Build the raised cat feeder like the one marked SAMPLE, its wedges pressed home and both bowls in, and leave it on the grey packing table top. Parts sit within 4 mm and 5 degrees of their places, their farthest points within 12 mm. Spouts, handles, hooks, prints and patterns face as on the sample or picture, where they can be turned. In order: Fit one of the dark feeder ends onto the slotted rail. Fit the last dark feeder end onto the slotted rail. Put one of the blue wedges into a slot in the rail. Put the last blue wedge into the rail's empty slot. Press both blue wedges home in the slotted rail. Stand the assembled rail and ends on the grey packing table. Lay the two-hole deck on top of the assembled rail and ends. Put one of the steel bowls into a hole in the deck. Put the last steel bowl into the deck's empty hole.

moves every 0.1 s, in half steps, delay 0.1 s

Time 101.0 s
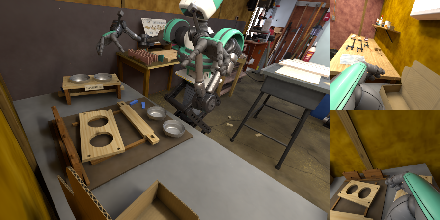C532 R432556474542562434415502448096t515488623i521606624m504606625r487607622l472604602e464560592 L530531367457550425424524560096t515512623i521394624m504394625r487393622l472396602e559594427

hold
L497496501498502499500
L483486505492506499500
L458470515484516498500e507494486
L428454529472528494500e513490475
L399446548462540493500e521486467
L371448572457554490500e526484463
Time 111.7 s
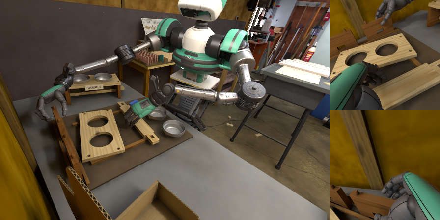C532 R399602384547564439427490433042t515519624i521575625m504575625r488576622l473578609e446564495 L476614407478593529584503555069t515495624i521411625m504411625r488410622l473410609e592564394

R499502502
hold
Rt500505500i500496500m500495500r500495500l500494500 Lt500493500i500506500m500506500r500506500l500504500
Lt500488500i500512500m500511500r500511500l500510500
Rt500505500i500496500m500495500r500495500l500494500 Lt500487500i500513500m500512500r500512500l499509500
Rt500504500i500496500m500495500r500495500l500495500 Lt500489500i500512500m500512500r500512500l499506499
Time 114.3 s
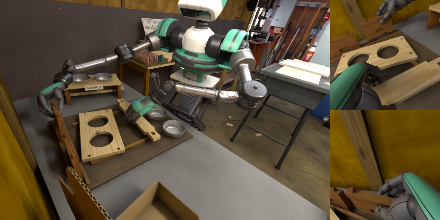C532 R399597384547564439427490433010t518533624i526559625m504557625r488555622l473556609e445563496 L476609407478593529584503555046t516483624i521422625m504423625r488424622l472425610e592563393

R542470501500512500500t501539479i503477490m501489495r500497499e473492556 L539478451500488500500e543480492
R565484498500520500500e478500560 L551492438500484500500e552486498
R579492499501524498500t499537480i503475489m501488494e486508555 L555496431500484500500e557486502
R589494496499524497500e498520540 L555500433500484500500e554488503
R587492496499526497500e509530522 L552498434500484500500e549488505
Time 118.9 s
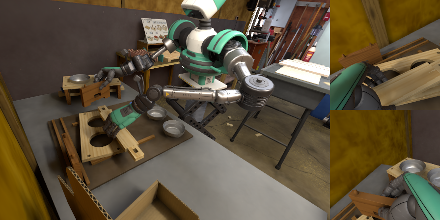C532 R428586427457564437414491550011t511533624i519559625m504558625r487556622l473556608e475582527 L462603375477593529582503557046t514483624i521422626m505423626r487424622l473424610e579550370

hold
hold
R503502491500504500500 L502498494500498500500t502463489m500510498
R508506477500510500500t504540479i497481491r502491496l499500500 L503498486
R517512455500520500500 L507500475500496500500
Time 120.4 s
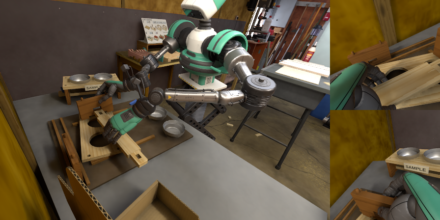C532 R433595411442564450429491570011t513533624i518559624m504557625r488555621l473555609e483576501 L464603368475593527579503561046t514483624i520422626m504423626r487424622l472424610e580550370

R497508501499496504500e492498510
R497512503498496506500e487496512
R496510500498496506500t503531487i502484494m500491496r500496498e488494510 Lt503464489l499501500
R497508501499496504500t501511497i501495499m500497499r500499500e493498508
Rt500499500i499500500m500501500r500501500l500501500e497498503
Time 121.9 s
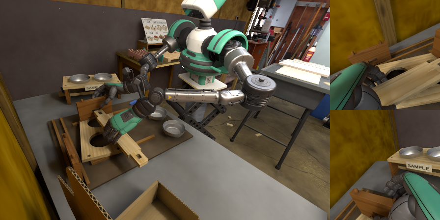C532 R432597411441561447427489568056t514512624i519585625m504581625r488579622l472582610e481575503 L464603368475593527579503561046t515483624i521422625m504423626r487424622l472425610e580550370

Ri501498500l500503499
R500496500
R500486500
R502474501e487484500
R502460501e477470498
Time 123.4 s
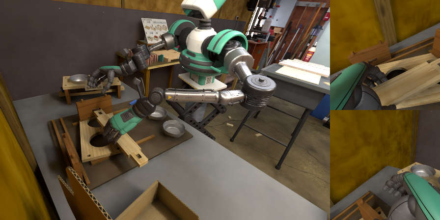C532 R431581414460572443411484542062t515508624i521585625m504585625r488585621l472588609e467564515 L464603368475593527579503561046t515483624i521422625m504423626r487424622l472425610e580550370

R493486514517466494500 L496500505501500498500
R492488516517466494500 L495500507503500499500
R491490514519466494500 L495500507503500499500
R490494511519468494500
R491498507518468496500
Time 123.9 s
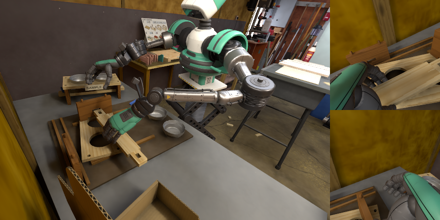C532 R429579418480582446402484512062t515508624i521585625m504585625r488585621l472588609e462559525 L463604369476593529579502561046t515483624i521422625m504423626r487424622l472425610e579550370

R490504505518468496500
R490510503518466496500
R488518498520466497500
R488524493520468499500e494484498
R487532489520468499500e498484489
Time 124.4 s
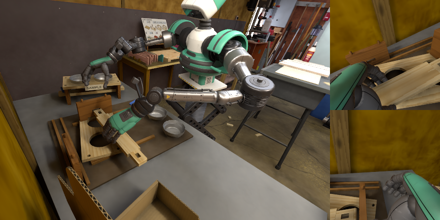C532 R428581419497591458403488481062t515508624i521585625m504585625r488585621l472588609e460556528 L463603369476593529579502561046t515483624i521422625m504423626r487424622l472425610e579550370

R488538487520468499500
R487540484522468499500
R487546483522468499500
R487552483519470501500
R492562482517474500500
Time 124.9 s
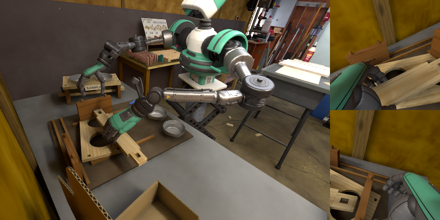C532 R424591416508597476412496453062t515508624i521585625m504585625r488585621l472588609e461553523 L463603369476593529579502561046t515483624i521422625m504423626r487424622l472425610e579550370

R499566487511484500500
R504564489
R507552494499498502500
R506536496
R503516499
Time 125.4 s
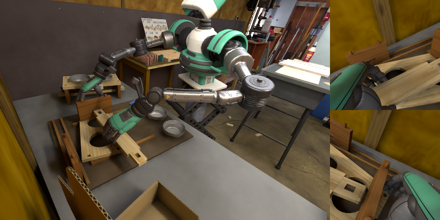C532 R424606413511598485419500442062t515508624i521585625m504585625r488585621l472588609e464558516 L463604369476593529579502561046t515483624i521422625m504423626r487424622l472425610e579550370

R500506500
R500500500
hold
hold
hold
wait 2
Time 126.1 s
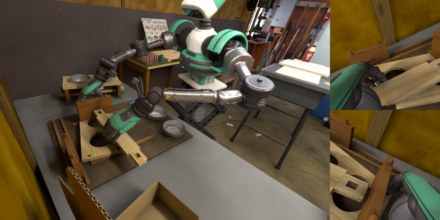C532 R424609413510598485419500442062t515508624i521585625m504585625r488585621l472588609e464559516 L463603369476593529579502561046t515483624i521422625m504423626r487424622l472425610e579550370

R501498503
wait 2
R500498500
hold
R501498498
R503498497500502500500 L496498500500502500500
R505496493500504500500 L492500499500504500500
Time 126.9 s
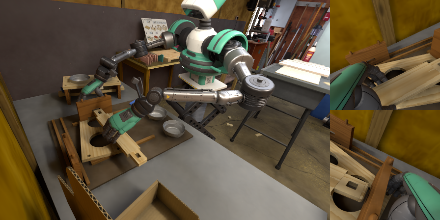C532 R424608413510598485419500442062t515508624i521585625m504585625r488585621l472588609e464559516 L463603369476593529579502561046t515483624i521422625m504423626r487424622l472425610e579550370

R505496491498504499500 L492500499500504500500
L494498500501504498500
R503500499
Lt500463488m500510497r501506499l500501500
hold
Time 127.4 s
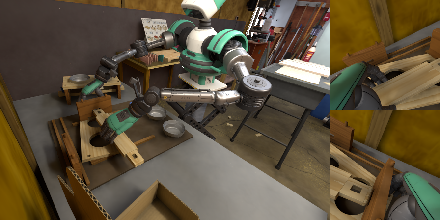C532 R425608411510598484417499444062t515508624i521585625m504585625r488585621l472588609e465559515 L461604369478593530581501559046t515483624i521422625m504423626r487424622l472425610e577551371

hold
R503500499 L499500502
R504500495 L498500506
L495500509
R503498499 L493498508
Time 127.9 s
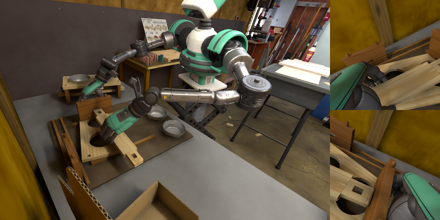C532 R426608411510598484417500444062t515508624i521585625m504585625r488585621l472588609e465559515 L461604370478593530581501559046t515483624i521423625m504423625r488424622l472425610e577551371

L492498510
L491498512t501462488
L493498512
L495498509
Rt504500501
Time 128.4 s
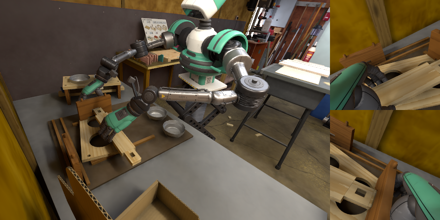C532 R425608411510598484417499444062t512508624i521585625m504585625r488585621l472588609e465559515 L459604371478593529581501559046t513484624i521423625m503423625r488424622l472424610e575551371

Rt505500501 L497498508
Rt506500501 L497498508t503461488
hold
Rt507500500
Ri501501501 L499498504
R503500497t508500500 L501498503t504462488
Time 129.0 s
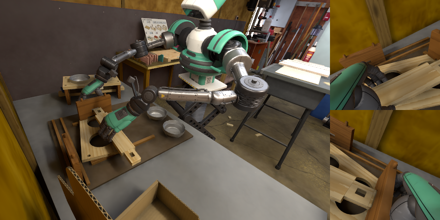C532 R425608411510598484417500444062t512508624i521585625m504585625r488585621l472588609e465559515 L459604371478593529581501559046t513484624i520423625m503423625r488424622l472424610e575551371

R503500499 L503498499
R502500501t507501500 L503498499
Rt504502500i500503500 L501498496
Rt500506500i500500499m500499500
Rt499510500i500496500m500497500
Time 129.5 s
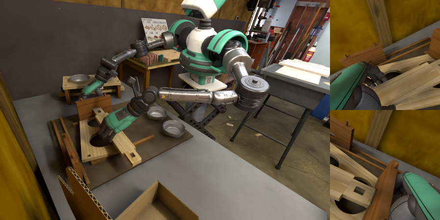C532 R425608411510598484418499443062t517509624i521587626m504585625r488585621l472588609e465559515 L460604370478593530581501559046t514484624i521423625m504423625r488424622l472424610e575551371

R500498500t499510500i500495500
Rt500504500i500496500m500499500e496492499 Lt504461487
Rt500499500
Rt500496500i500500499m500501500
Rt500495500i500502500m500502500
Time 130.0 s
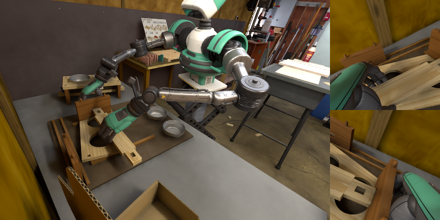C532 R425608411510598484417500444051t515516624i521582626m504583625r488585621l472588609e464558515 L460604370478593530581501559046t515483624i521423625m504423625r488424622l472425610e575551371

Rt500495500 L501498498
L503498497
Rt501497500 L502500494
R499500502t500496500i500501500m500501500 Lt502461487i500522495
Rt500497500 L497498497
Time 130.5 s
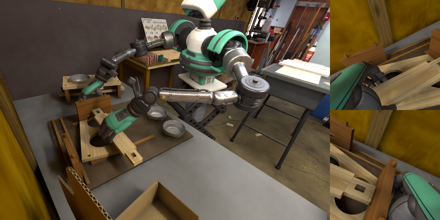C532 R425608411510598484417499444059t515511624i521584626m504585625r488585621l472588609e464558515 L460604370478593530581501559046t516483624i521422625m504423625r488424622l472425610e576551371

hold
L498498499m501510498
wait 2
L502498501
L505498504
L502500505
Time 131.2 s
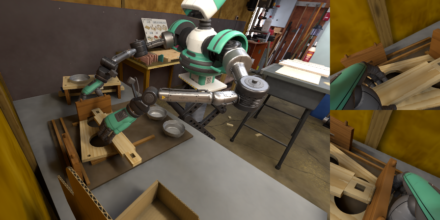C532 R425608411510598484417499444062t515509624i521585626m504585625r488585621l472588609e464558515 L460604369478593530581501559046t516483624i521422625m504423625r488424622l472425610e575551371

L500500504
L498498506
L498498506
hold
hold
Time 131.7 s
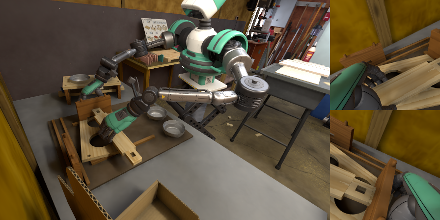C532 R425608411510598484417499444062t515509624i521585626m504585625r488585621l472588609e464558515 L459604371478593530581501559046t516483624i521422625m504423625r488424622l472425610e575551371

L500498500t501461487
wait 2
L496498505t502458485i499524494m500511497l501501500
L491498512t502457484
R501498498 L487498519
R501498496 L484498522m501512497
R504498495500502500500t501500500i500501500 L481498523499500502500
